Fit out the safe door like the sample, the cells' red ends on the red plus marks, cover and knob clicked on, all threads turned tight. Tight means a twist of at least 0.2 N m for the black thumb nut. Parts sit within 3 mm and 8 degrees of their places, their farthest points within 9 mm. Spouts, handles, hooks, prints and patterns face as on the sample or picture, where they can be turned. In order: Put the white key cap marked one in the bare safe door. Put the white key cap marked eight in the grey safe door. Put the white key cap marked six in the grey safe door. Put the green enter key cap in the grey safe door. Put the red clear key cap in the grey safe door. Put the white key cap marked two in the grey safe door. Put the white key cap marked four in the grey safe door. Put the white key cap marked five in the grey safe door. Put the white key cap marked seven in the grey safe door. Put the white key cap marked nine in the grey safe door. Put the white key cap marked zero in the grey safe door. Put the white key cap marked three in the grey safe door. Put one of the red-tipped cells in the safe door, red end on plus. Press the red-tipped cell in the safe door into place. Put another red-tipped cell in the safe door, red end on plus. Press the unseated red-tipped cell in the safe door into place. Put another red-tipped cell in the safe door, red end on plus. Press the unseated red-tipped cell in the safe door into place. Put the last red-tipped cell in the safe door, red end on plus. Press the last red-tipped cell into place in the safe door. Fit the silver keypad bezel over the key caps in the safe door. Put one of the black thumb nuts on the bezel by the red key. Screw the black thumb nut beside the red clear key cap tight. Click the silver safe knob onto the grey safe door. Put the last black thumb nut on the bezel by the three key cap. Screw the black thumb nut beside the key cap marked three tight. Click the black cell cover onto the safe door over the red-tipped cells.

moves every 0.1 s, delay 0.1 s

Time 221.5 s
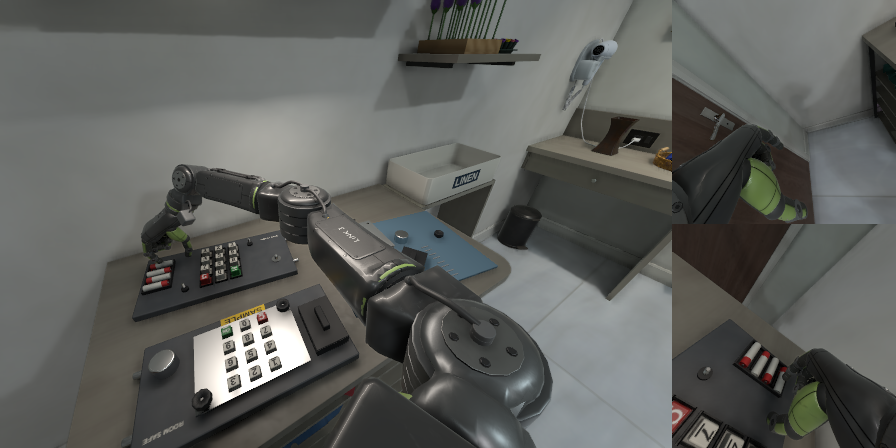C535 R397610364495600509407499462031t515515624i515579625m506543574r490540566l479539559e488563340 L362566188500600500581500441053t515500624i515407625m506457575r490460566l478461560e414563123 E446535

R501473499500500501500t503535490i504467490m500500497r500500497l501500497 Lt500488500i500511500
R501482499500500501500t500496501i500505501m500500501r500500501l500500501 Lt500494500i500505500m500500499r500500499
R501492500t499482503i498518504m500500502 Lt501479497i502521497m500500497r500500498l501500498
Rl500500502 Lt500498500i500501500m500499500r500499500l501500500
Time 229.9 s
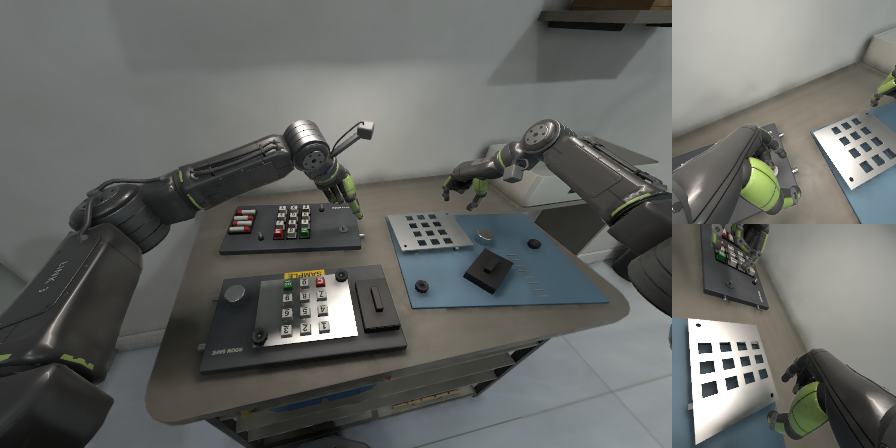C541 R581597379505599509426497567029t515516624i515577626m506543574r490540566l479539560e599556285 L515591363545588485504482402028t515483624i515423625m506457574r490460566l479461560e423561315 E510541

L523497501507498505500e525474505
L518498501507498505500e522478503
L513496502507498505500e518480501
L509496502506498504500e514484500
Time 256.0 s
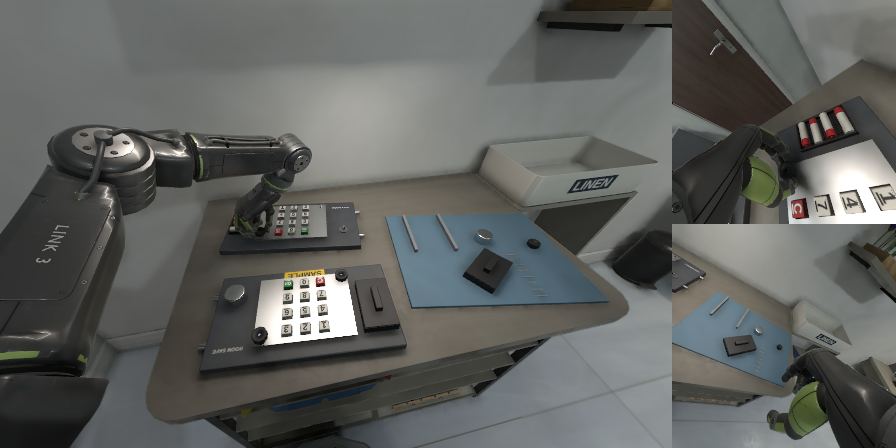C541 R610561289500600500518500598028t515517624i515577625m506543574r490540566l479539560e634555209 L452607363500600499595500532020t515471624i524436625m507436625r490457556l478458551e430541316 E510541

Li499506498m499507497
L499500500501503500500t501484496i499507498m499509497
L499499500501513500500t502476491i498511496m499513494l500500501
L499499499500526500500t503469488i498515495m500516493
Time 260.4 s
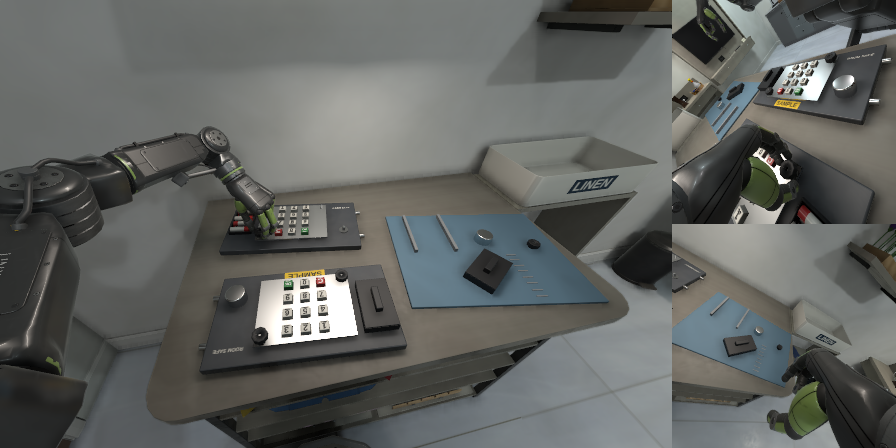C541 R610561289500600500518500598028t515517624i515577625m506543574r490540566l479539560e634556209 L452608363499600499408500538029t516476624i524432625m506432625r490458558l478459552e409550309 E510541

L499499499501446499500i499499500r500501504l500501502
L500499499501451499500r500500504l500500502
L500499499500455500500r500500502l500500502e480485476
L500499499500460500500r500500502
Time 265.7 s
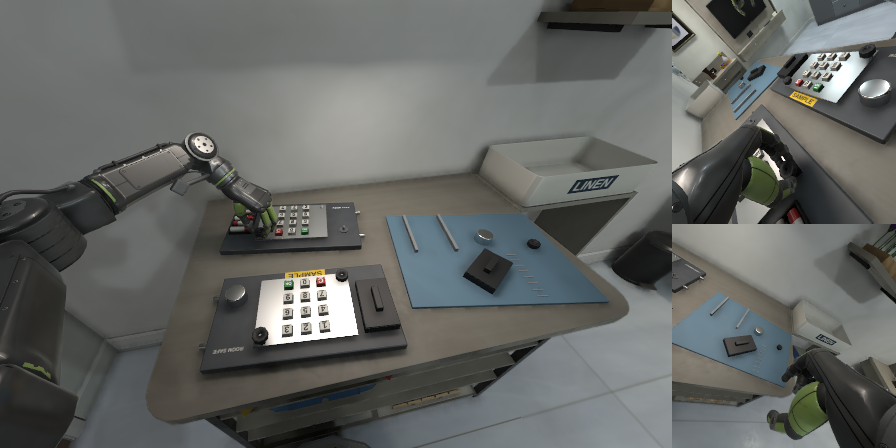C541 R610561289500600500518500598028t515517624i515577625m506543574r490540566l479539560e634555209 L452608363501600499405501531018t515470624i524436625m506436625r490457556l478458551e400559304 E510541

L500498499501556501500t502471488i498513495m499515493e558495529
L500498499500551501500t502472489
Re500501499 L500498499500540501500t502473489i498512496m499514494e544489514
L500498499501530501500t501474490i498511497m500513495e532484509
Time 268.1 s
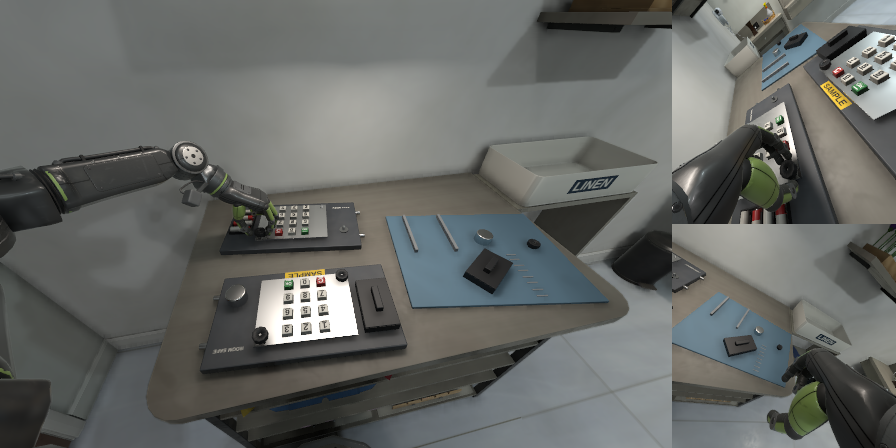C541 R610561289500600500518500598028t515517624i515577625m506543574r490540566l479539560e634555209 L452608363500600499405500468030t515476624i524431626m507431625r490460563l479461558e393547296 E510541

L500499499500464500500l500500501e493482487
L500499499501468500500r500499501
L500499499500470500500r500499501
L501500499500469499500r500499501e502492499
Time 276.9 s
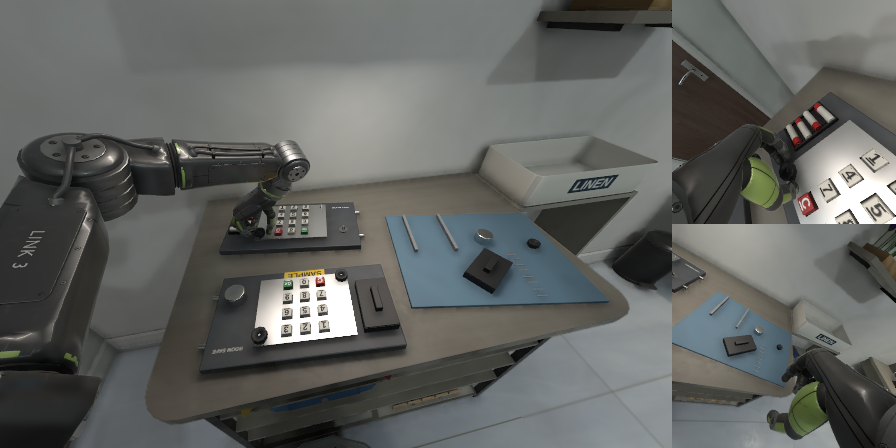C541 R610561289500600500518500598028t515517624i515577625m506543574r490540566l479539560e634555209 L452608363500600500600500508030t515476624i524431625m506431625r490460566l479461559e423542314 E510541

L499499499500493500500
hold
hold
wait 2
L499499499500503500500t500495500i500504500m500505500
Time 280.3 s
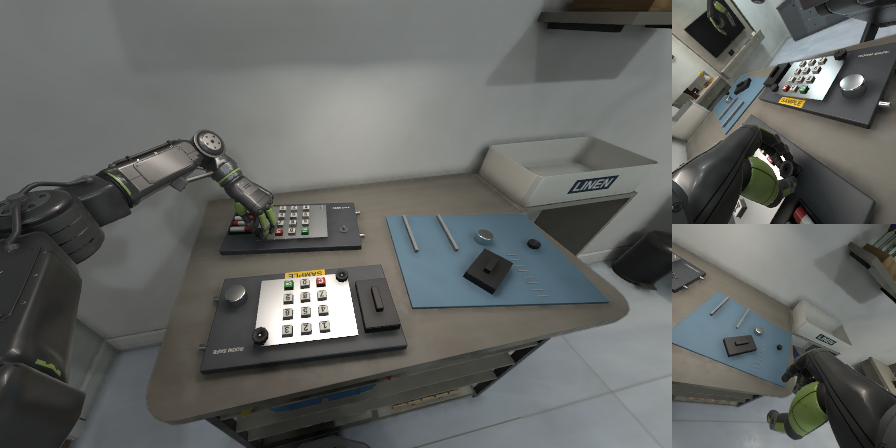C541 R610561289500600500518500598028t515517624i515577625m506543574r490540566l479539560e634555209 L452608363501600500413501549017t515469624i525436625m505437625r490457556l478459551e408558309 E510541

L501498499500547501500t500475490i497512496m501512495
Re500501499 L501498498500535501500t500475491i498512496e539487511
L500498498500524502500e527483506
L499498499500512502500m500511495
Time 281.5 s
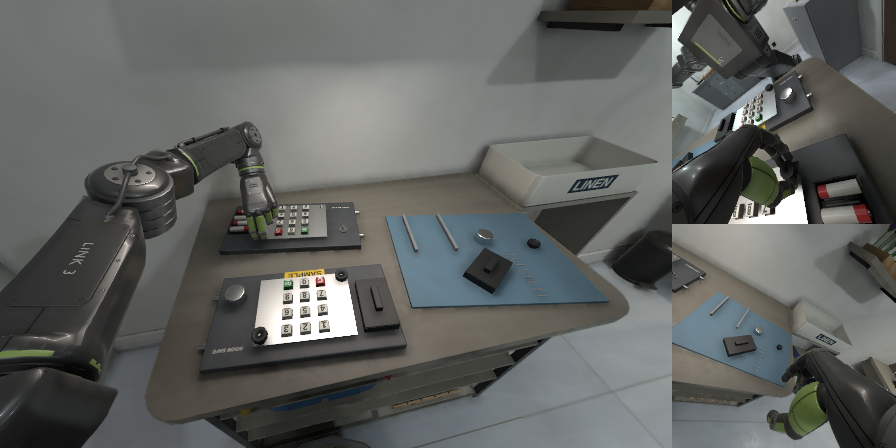C541 R610561289500600500518500598028t515517624i515577625m506543574r490540566l479539560e634555209 L453608363501600499466501594022t515472625i524434625m507435626r490457556l478459551e430553317 E510541

L498499499500457500500i500498500e456494485
L498500499500447500500t500502500i500501500r500502502l500501501
L498499498500443500500i499500500r500501504l500501503e441492469
L499499498501442499500r500503504l501502506
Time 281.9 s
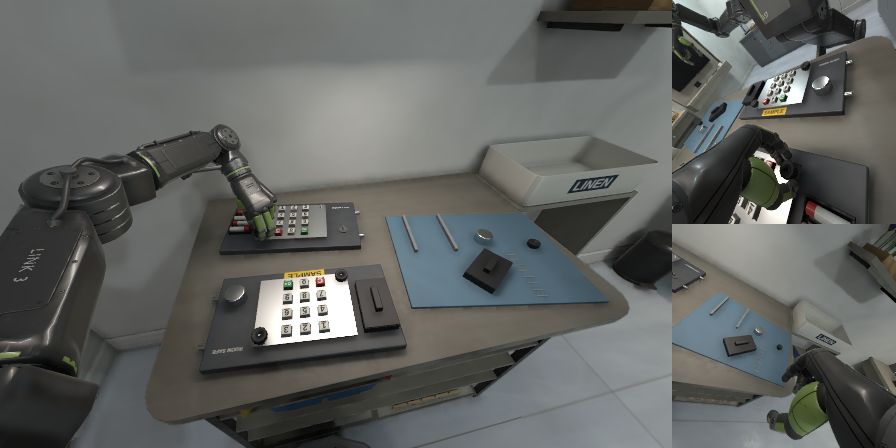C541 R610561289500600500518500598028t515517624i515577625m506543574r490540566l479539560e634555209 L452608363500600499420500560028t515475624i524431625m507432626r490457556l478459551e413552311 E510541

L499499499501442499500m500499500r500501506e452490464
L500499499500446499500l500500503
L500499499501453499500r500500504l500500503
L500500499501458499500l500500502e483485479
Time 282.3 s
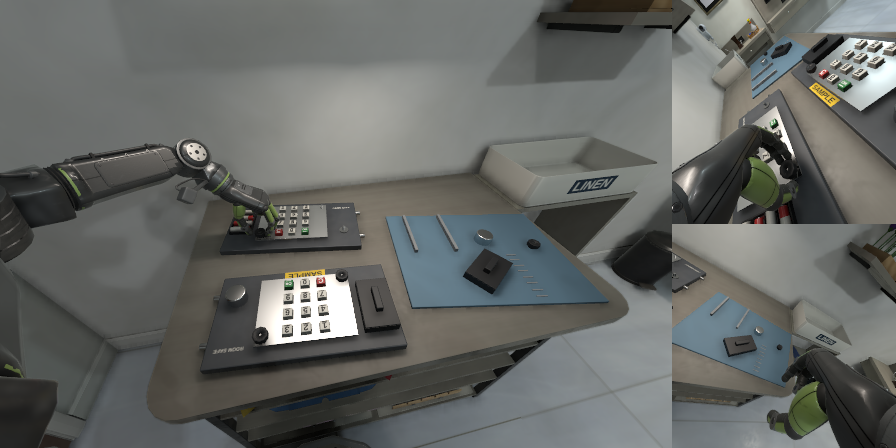C541 R610561289500600500518500598028t515517624i515577625m506543574r490540566l479539560e634556209 L452608363500600499402499481030t515476624i523431625m507431626r490460563l479461557e394548297 E510541

L500499499500462499500r500500502
L500498499500466500500l500500501
L500499499500469500500
L501499499500470500500e501492498
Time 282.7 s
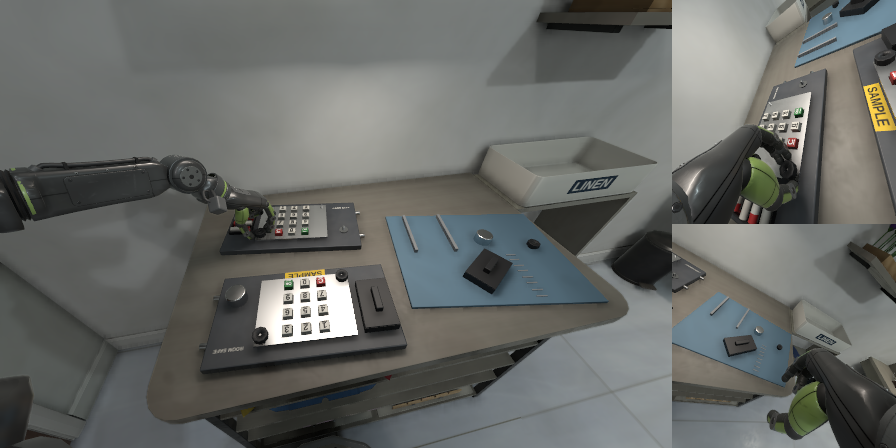C541 R610561289500600500518500598028t515517624i515577625m506543574r490540566l479539560e634556209 L452608363500600500428500431030t515476624i523431625m507430626r490460566l479461559e389541290 E510541

L501500499500468500500e500504501
L500500500500466500500e500512504
L499499501500464500500e503516509
L499499501500459500500e509517515
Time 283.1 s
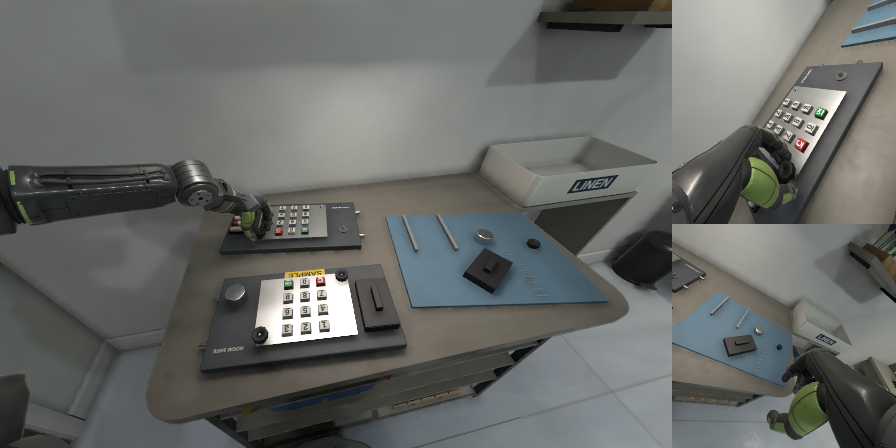C541 R610561289500600500518500598028t515517624i515577625m506543574r490540566l479539560e634555209 L453608362500600500466500406030t515476624i523431625m507430626r490460566l478461559e389541291 E510541

L500500501500451500500
L501500501500445500500
L500498501501442500500
L500500500500442501500e545496532
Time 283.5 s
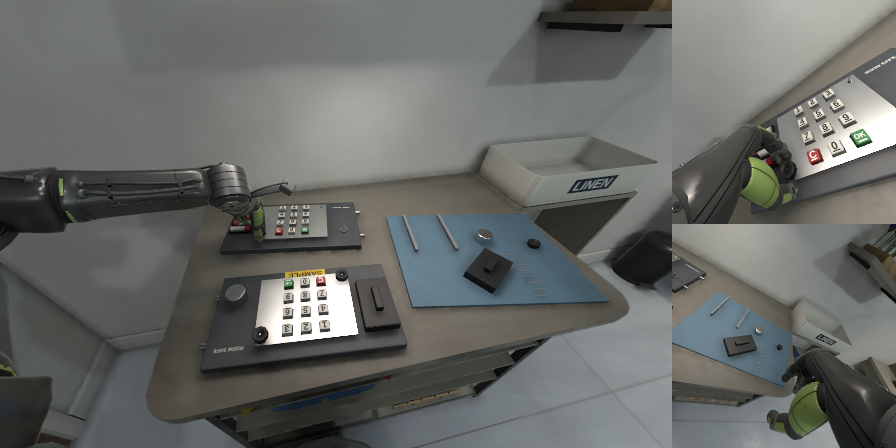C541 R610561289500600500518500598028t515517624i515577625m506543574r490540566l479539560e634555209 L452608363501600500535500406030t515476624i523431625m507430626r490460566l478461559e397544299 E510541

L500500500499442501500e548495529
L500499499499442500500
L499499499499442500500e543499519
L499500499499449501500e539496514
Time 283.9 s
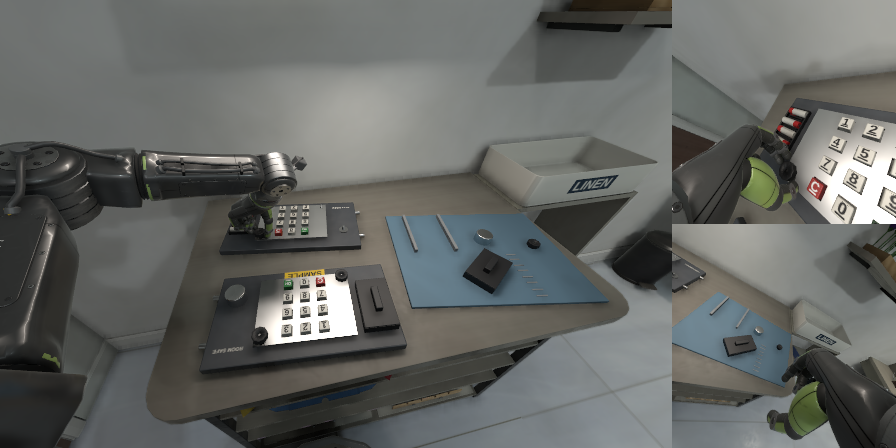C541 R610561289500600500518500598028t515517624i515577625m506543574r490540566l479539560e634555209 L452608363500600500594500465030t515476624i523431625m507430626r490460566l478461559e415544311 E510541

L499498500500459501500e532493509
L499499499500473500500
L499498499501488500500
hold
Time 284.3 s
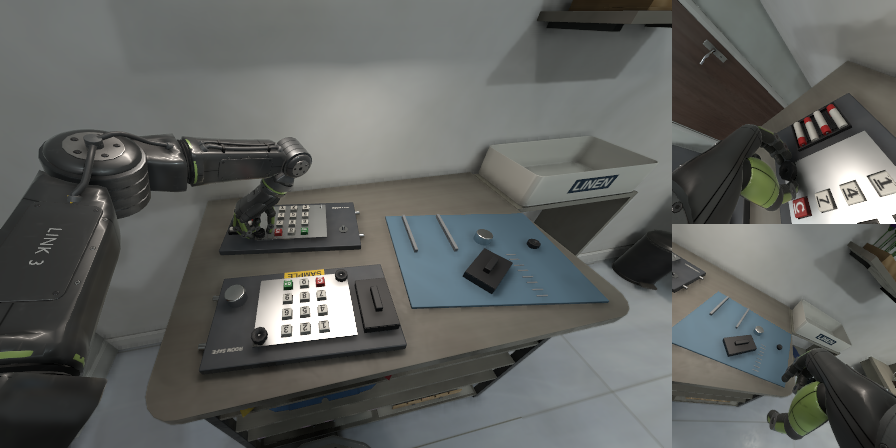C541 R610561289500600500518500598028t515517624i515577625m506543574r490540566l479539560e634555209 L452608362500600499597500525030t515476624i523431625m507430626r490460566l478461559e428542315 E510541

hold
hold
L499499500500503500500t500495500i500504500m500506500
L499499500500506500500
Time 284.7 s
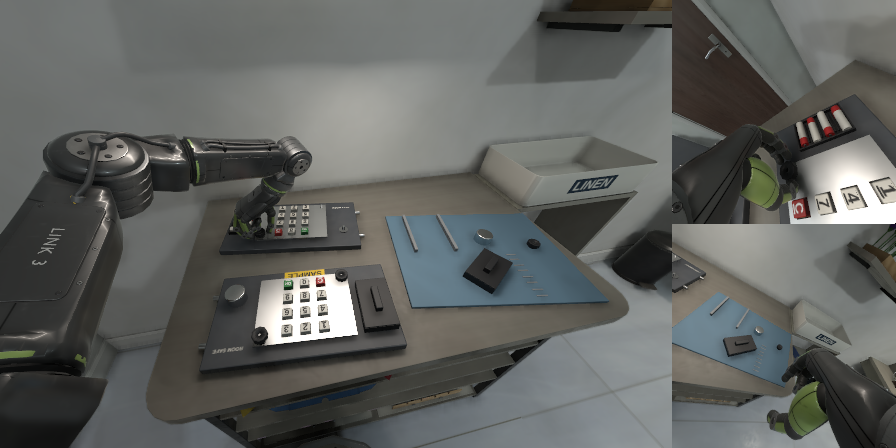C541 R610561289500600500518500598028t515517624i515577625m506543574r490540566l479539560e634555209 L452608362500600500596500528030t515476624i523431625m507430626r490460566l478461559e428543315 E510541

Lt500495500i500504500m500506499
L499499499500503499500t500499500i500499500m500501499
L499499499500510499500t501487496i499505498m499507497r500500499l501500499
L499499499500521500500t502474491i499511497m499513495r500500497l501500497
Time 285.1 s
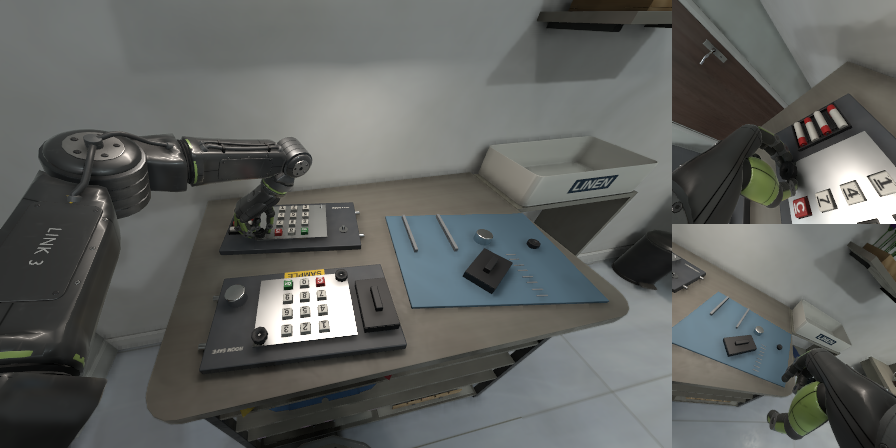C541 R610561289500600500518500598028t515517624i515577625m506543574r490540566l479539560e634555209 L452608363500600500598500522023t515473625i524434625m507435626r490460566l478461559e427542315 E510541

L498499499500537500500t503466486i498516495m499517493e480489491
L498499500500550500500t503468486r500500497l501500497
L498499500500556500500t503467486i498517495m499516493r499500497
L499499500500557500500l500500498e458494477
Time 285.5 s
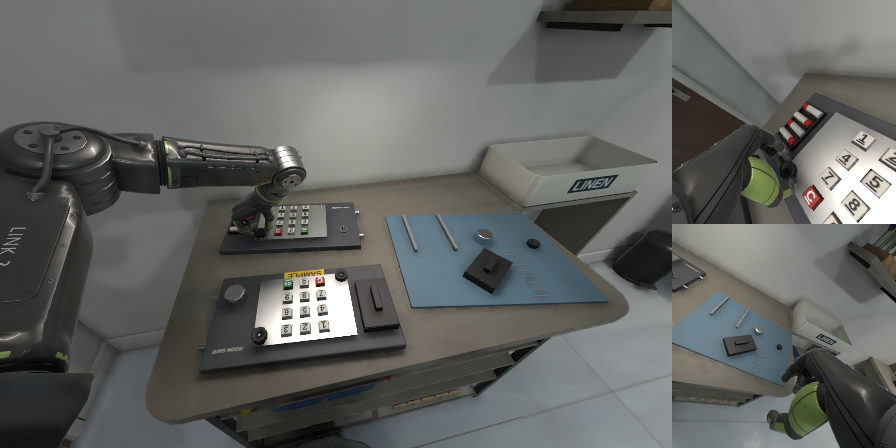C541 R610561289499600500518500598028t515517624i515577625m506543574r490540566l479539560e634555209 L452608363500600500596500471019t516470624i523436625m506437625r491460563l479461556e418538311 E510541

L499499500500557499500i498516494r500500497l500500498
L499499499500556499500t501471488i497513495m501513494l500500498e455504470
L499499499500556499500t500476491i498511496m501511495r500499497l500499498
L499499499500554500500t499480493i498509497m501509496l500499498e464511471
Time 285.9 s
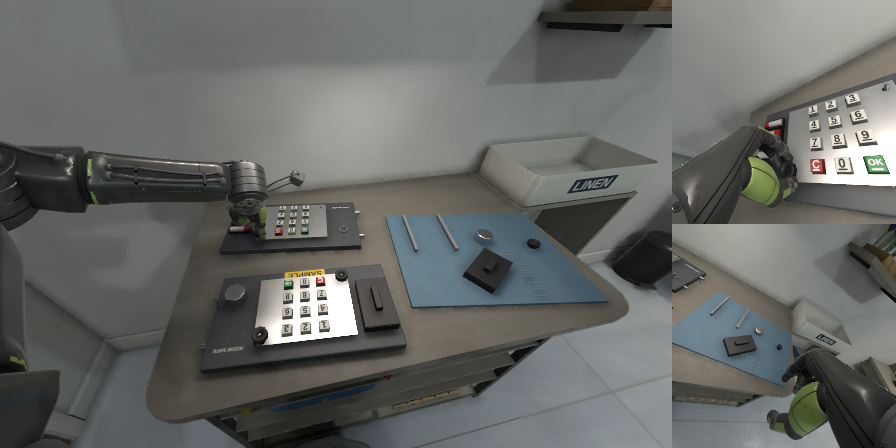C541 R610561289500600500518500598028t515517624i515577625m506543574r490540566l479539560e634555209 L452608363500600500542500409018t517470624i524436625m505438625r490460559l479461554e400538301 E510541

L499499500501547499500t499481493
L499499500501540499500t498481494r500499499l500499499
L500499500500537499500t499479493i498511497m501511496e490505490
L500499500500535500500t499475491i498513496m500513495r500499499l500499499
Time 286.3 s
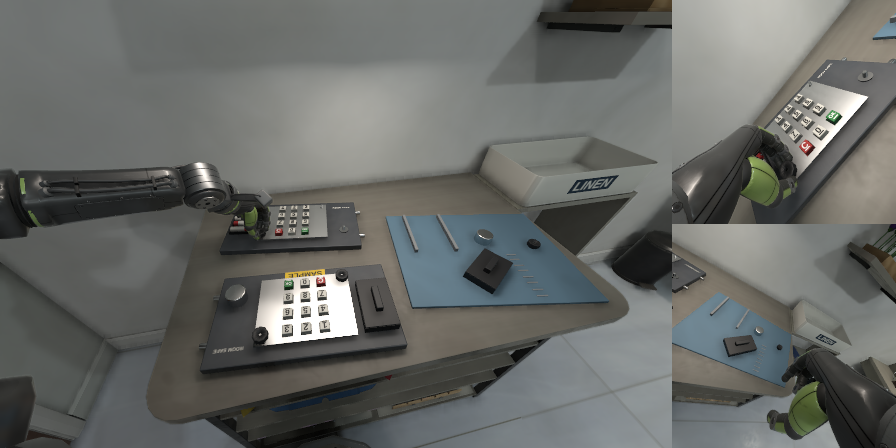C541 R610561289500600500518500598028t515517624i515577625m506543574r490540566l479539560e634555209 L452608363500600500473500404019t516470624i524436625m505437625r490459557l478459552e389543291 E510541

L500499500500534500500r499499499e496514499
L500499500500534500500t500475491i498512496m500512495r499499499e498522503
L500499500500536500500t500476491i498511496e501526506
L500499500500539500500t500477492m501511496e507528512
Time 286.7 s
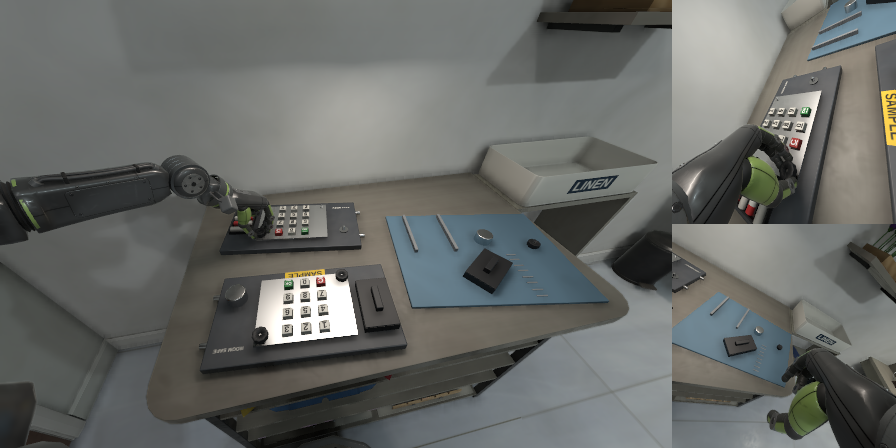C541 R610561289500600500518500598028t515517624i515577625m506543574r490540566l479539560e634556209 L453608363500600499429499429018t515470624i524436625m505437625r490458556l478458551e387548290 E510541

L500499499500542500500
L500499499500547500500
L500499499501553500500t499478492i498510497m500511495
L500499499501556499500
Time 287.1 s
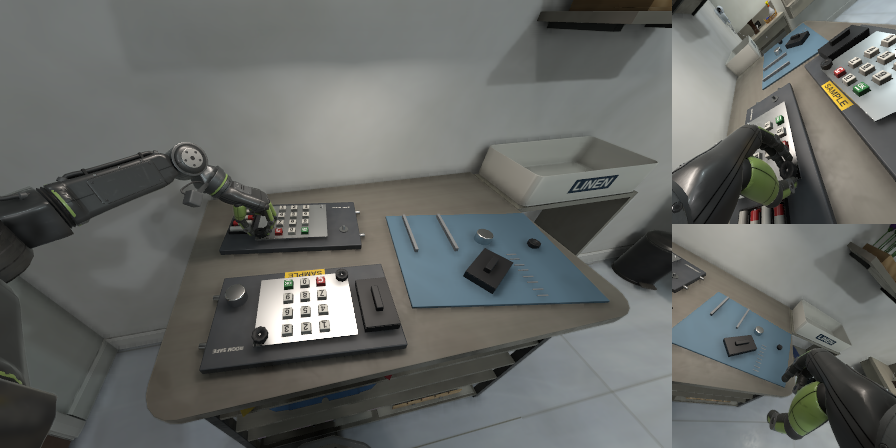C541 R610561289500600500518500598028t515517624i515577625m506543574r490540566l479539560e634555209 L452608363500600499401500484019t515470624i524436625m506437626r490457556l478458551e393557297 E510541

L500499499500557500500m499510496
L500499500500558501500e559498534
L500499500500558501500t500477492i498511497m500511496
L500498499500550501500t500476491i498511496m500512495
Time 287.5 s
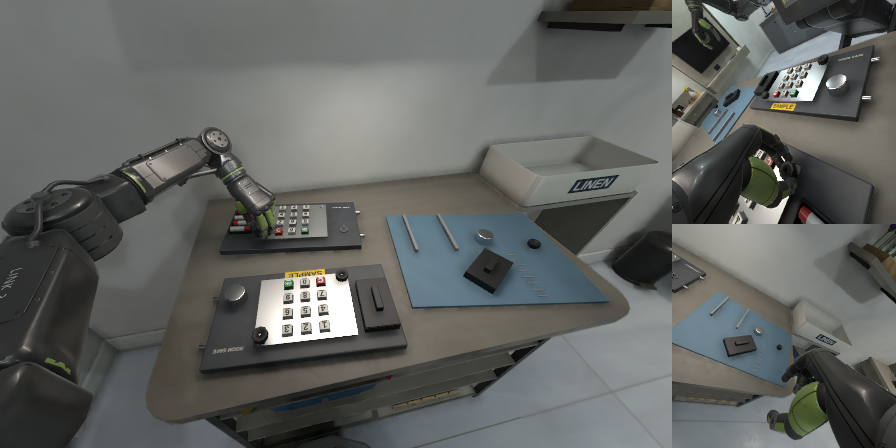C541 R610561289500600500518500598028t515517624i515577625m506543574r490540566l479539560e634555209 L452608363501600500422501562019t515470624i524436625m506437625r490457556l478458551e413559311 E510541

Re500500501 L500499499500538501500e540488512
L499498499501526501500e527480507
L499498500501514501500t501474490i499511496
L499498500t501472489i498512496
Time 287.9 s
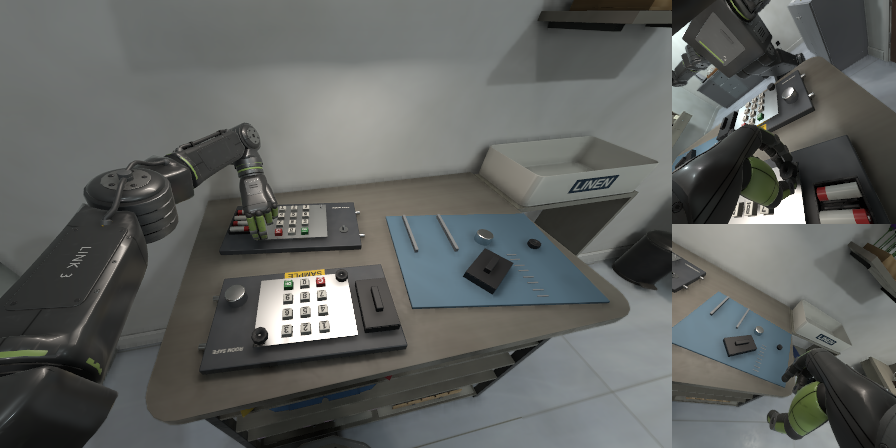C541 R610561289500600500518501598028t515517624i515577625m506543574r490540566l479539560e634555209 L453608362502600499469502595019t515471624i523436625m506438625r490457556l478458551e430555317 E510541

Li498513496m500512494
L499498499
Lt500473490
hold
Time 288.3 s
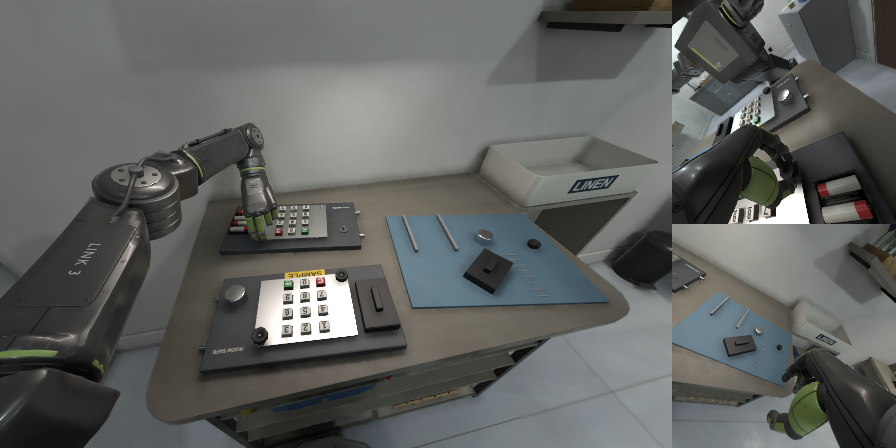C541 R610561289500600500518500598028t515517624i515577625m506543574r490540566l479539560e634556209 L453608362502600498473502596018t515471624i524436625m506437625r490457556l478458551e432554318 E510541

L499498499501499501500t500482495i498508498m500508497
L499498499501496501500t500496499i500502499m500502499
L499499500501492501500t500501500i500498500m500498500
L498499500500485501500t500503500i500496500m500496500
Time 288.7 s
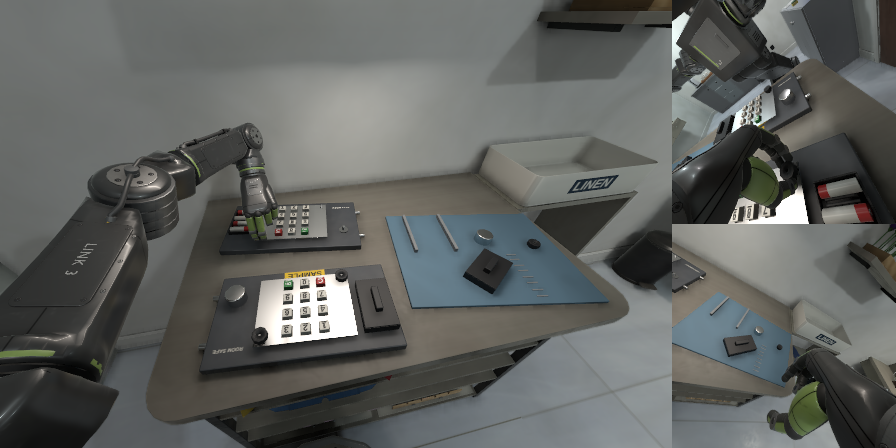C541 R610561289500600500518500598028t515517624i515577625m506543574r490540566l479539560e634556209 L453608362501600499469501595021t515472624i524436625m506437625r490457556l478458551e431554317 E510541

L498499500500476501500t500503500i500496500m500496500
L498500499501463501500e460494486
L498499499501451500500t500502500i500499500m500497500r500501502l500501501
L497499498500446499500t500501500r500501504l500501504e443492473
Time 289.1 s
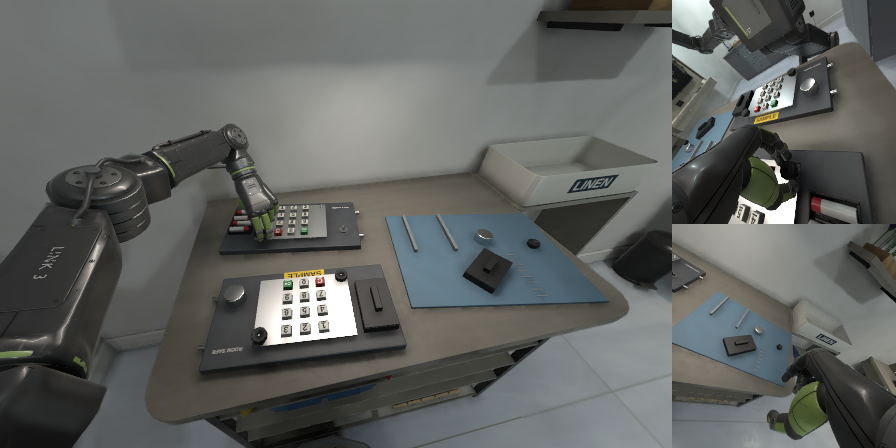C541 R610561289499600500518501598028t515517624i515577625m506543574r490540566l479539560e634555209 L452608363500600500432500573028t515475624i524432625m506432625r490457556l478458551e421553315 E510541

L498499499500445499500l500501503
L499499499500445500500i500499500r500501506l501501505
L500498499501447500500l501500503e459489466
L500499499501451500500r500501505l500500503
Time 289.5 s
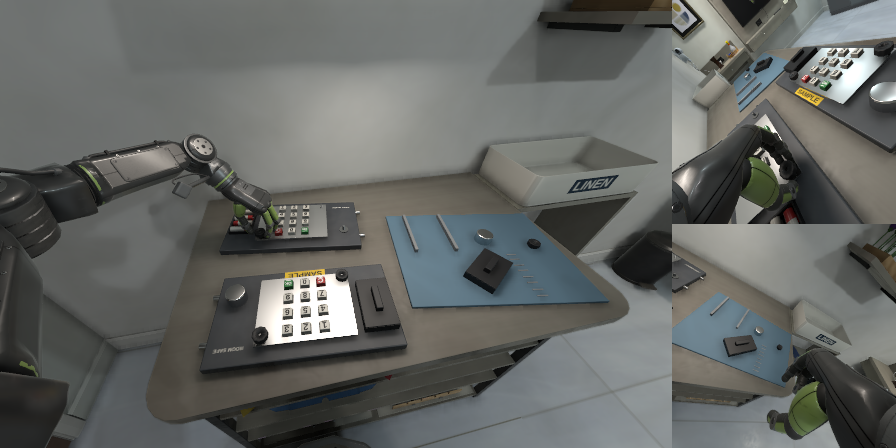C541 R610561289500600500518500598028t515517624i515577625m506543574r490540566l479539560e634555209 L452608363500600499400500502030t515476624i524431625m506431625r490459562l478460556e399550303 E510541

L500499499501455499500r500500502l500500502
L500499499501460499500r500500502e486486482
L500499499500465500500
L500499499500468500500
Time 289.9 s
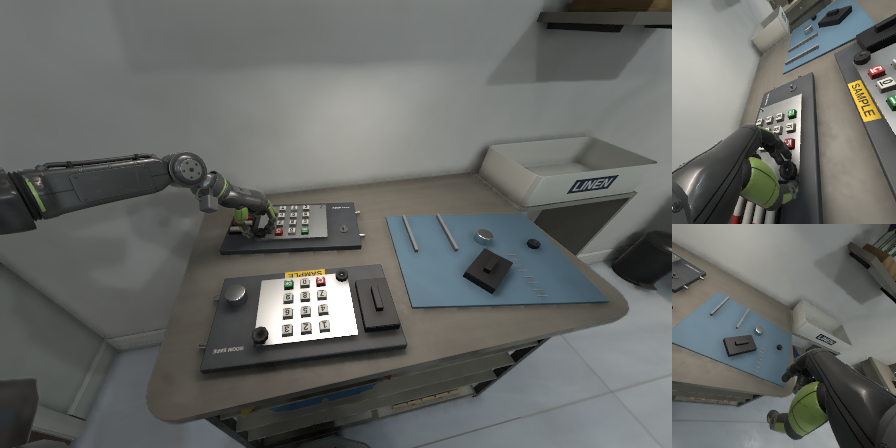C541 R610561289500600500518500598028t515517624i515577625m506543574r490540566l479539560e634555209 L453608363500600500418500442030t515476624i524431625m506431625r490460566l478460558e389545292 E510541

L500500499500469500500l501501501
L500499499500469500500e500494498
L500499500500468500500e499506501
L500500501500467500500e501511505
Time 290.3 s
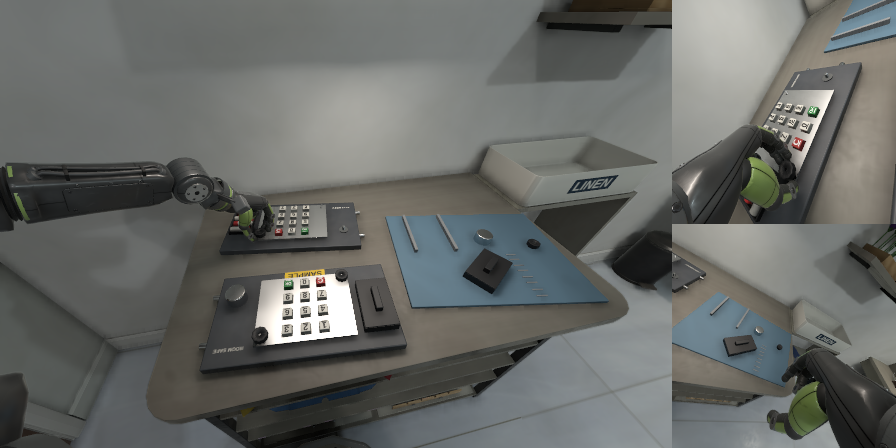C541 R610561289500600500518500598028t515517624i515577625m506543574r490540566l479539560e634555209 L452608362500600499453499412030t515476624i524431625m506431625r490460566l479461559e389539290 E510541

L500500501500462500500e506513511
L500499501501455500500
L500499501501450500500
L500498500500447500500
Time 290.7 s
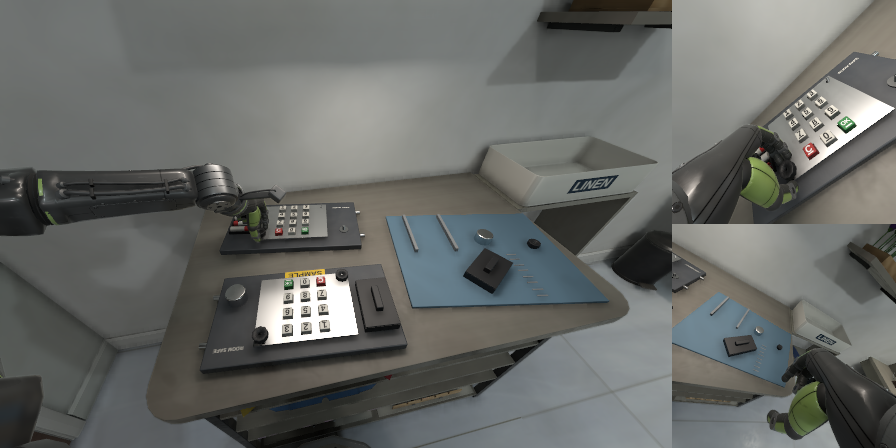C541 R610561289500600500518500598028t515517624i515577625m506543574r490540566l479539560e634555209 L452608363500600500511500401030t515476624i524431625m506431625r490460566l479461559e392543294 E510541

L500499500500445500500
L500500500500445501500
L499500500499446501500e545495526
L499499500499446500500
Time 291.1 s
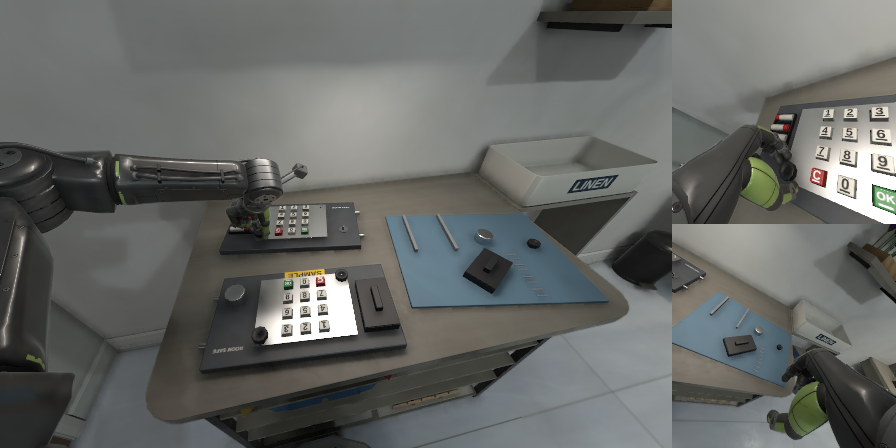C541 R610561289500600500518500598028t515517624i515577625m506543574r490540566l479539560e634555209 L452608363500600501579500438030t515476624i524431625m506431625r490460566l479461559e407542306 E510541

L499498500500445500500e540504519
L500500498499445500500e539505516
L500499499500452500500e533502511
L499499499500463500500e526500508
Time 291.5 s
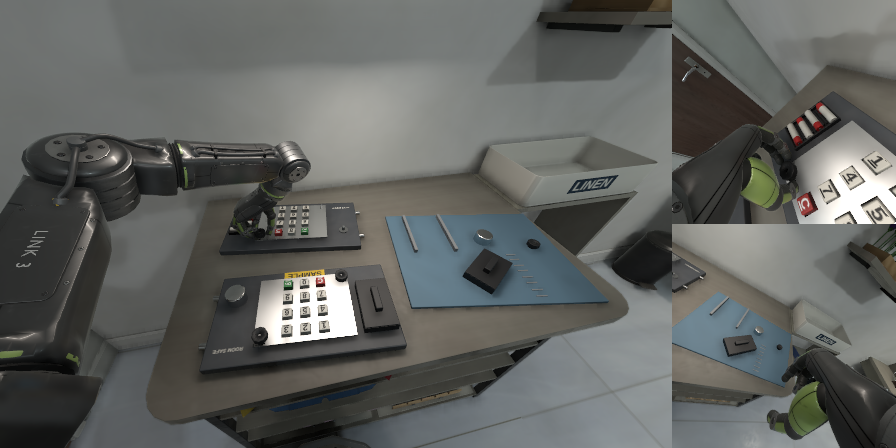C541 R610561289500600500518500598028t515517624i515577625m506543574r490540566l479539560e634555209 L452608363500600499599500514030t515476624i524431625m506431625r490460566l479461559e424543314 E510541

L498499499500477500500
L498498500500490500500e508497501
hold
L500499500
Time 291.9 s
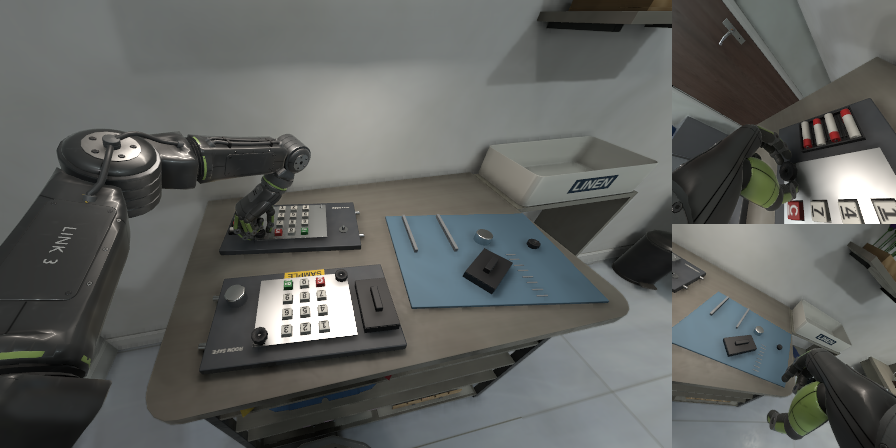C541 R610561289500600500518500598028t515517624i515577625m506543574r490540566l479539560e634555209 L452608363500600499591500542030t515476624i524431625m506431625r490460566l479461559e431542316 E510541

Lt500499500m500501500
Lt500495500i500509500m500505500
Lm500505500
Lt500495500i500504500m500505500
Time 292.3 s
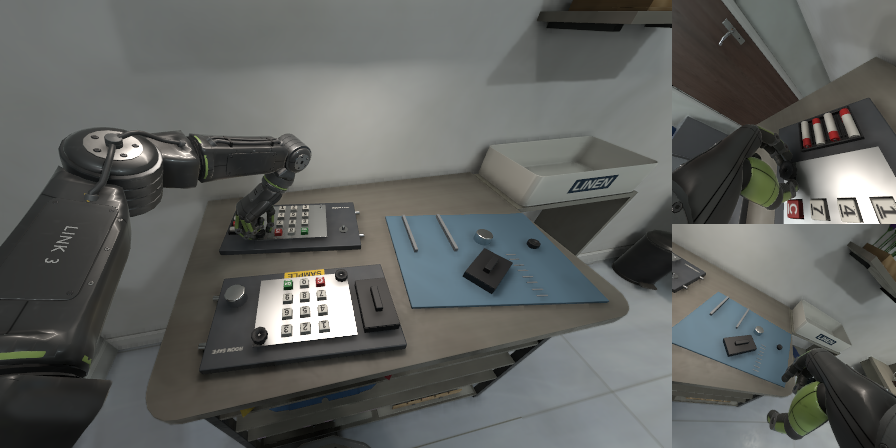C541 R610561289500600500518500598028t515517624i515577625m506543574r490540566l479539560e634555209 L453608363500600499591500541024t515473624i524435625m506433625r490460566l479461559e432542316 E510541

Lt500501500i499501500m500501500
L499499499t501485496i498508498m500507497r500500498l500500499
Lt503472489i497515495m499513494r500500497l501500497
Li498514495
Lt503473490i498515495m499513495r500500497l501499497
L499499499500508500500r500500497
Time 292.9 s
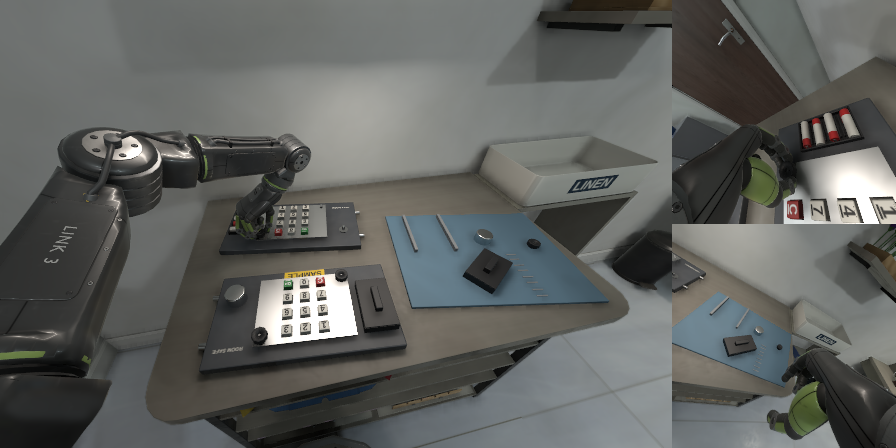C541 R610561289500600500518500598028t515517624i515577625m506543574r490540566l479539560e634555209 L452608363500600499591500541018t515470624i524437625m506436625r490460564l479461557e431542316 E510541

L499500499500520500500r500500497l500500498
L499501499501534499500r500500497l500500498
L499500499500547499500
L499500499500554500500t502470488i497516494m500513494r500499497l500499498e468485485
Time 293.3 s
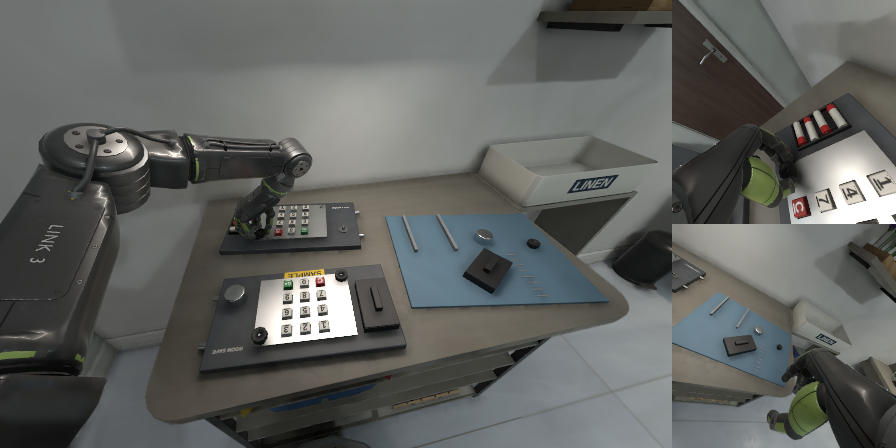C541 R610561289500600500518500598028t515517624i515577625m506543574r490540566l479539560e634555209 L452609363500600500599500514018t515470624i524438625m505437625r490460560l479460554e427540315 E510541

L499501499500556500500t503466485i497518493m500515493l500499498
L499501499500556500500t504463483i496520492m500517492r500499498
L499501499500556500500r500499499l500499499e453508476
L499500499500556499500t504464483r500499499l500499499
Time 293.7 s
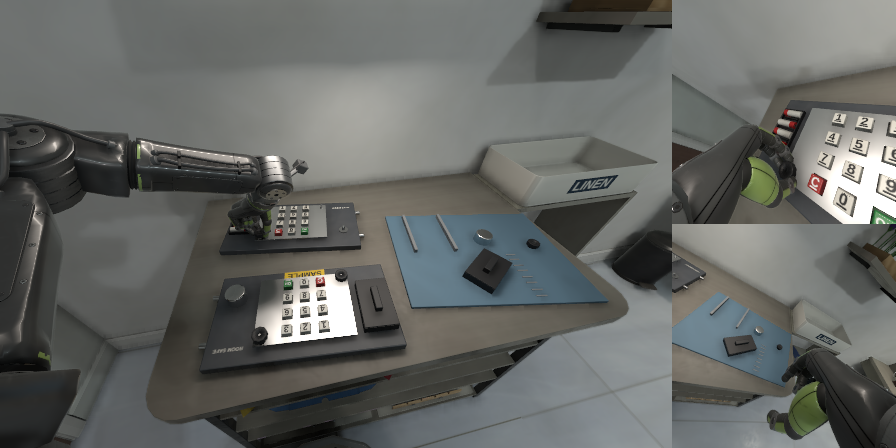C541 R610561289500600500518500598028t515517624i515577625m506543574r490540566l479539560e634556209 L452609363500600500578500438017t515470624i524438625m505437625r490459557l478459552e411536307 E510541

L498501499499556499500r500499499
L499500499500552500500e464511472
L499500499500546500500
L499501499500542499500
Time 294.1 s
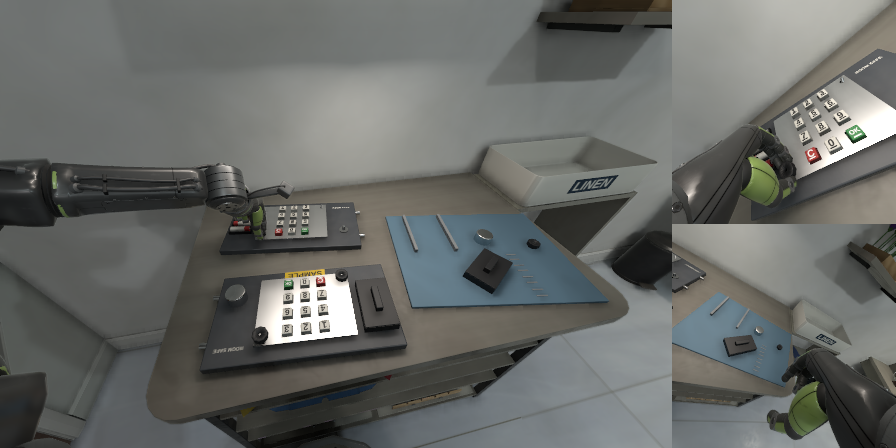C541 R610561289500600500518500598028t515517624i515577625m506543574r490540566l479539560e634556209 L453609363500600500509500400017t516469624i523437625m505437625r490458556l478458551e394541296 E510541

L499500500500539499500t502465484r499499499
L499500500500536499500
L499500500500534500500i498520492m501516493
L499500500500534500500e498515501
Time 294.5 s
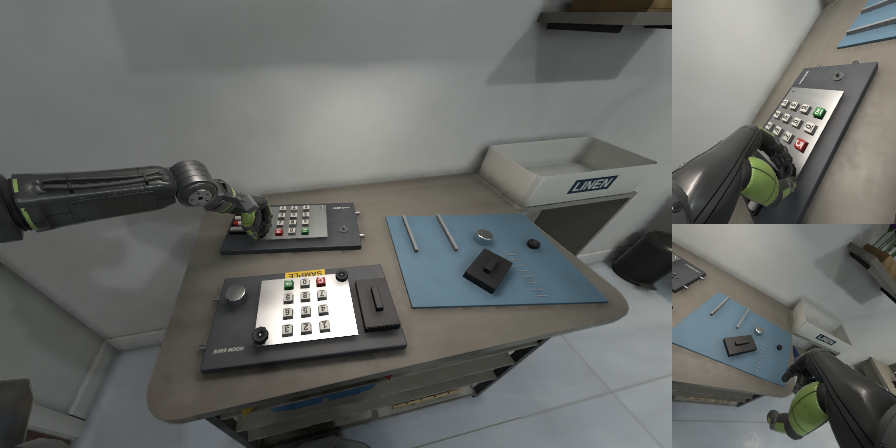C541 R610561289500600500518500598028t515517624i515577625m506543574r490540566l479539560e634556209 L453609363500600500452500412017t515470624i523437625m505437625r490457556l478458551e387544290 E510541

L499500500500536500500t501473490i499515495m501512495
L499500500500537500500t500477492i498513496m500511496
L500500500500540500500t501473489i497515494m500513494
L500500500500545500500t501477491i497513495m500511495
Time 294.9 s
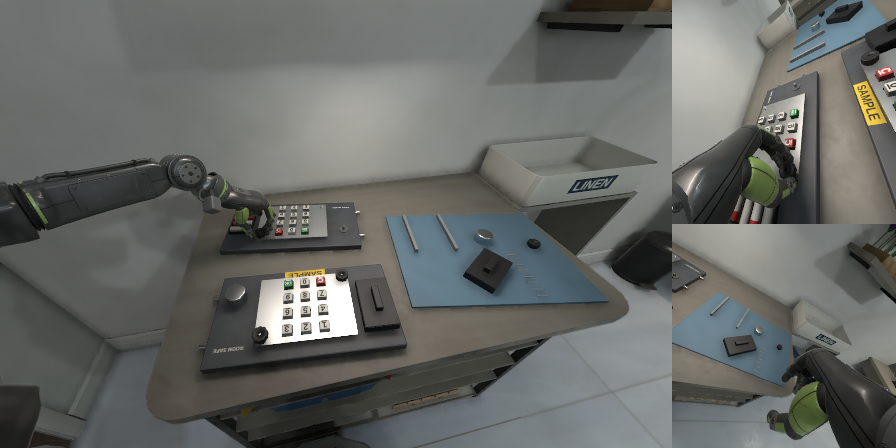C541 R610561289500600500518500598028t515517624i515577625m506543574r490540566l479539560e634555209 L453608363500600500414500448018t514470624i525438625m506436625r489457556l478458551e388550292 E510541

L500500500500549500500t502473490i497514495m500512495
L500500500500553500500t503466485i497518493m499516493e538506532
L500500500501556500500t504463483i497519492m499517492
L500500500501557500500
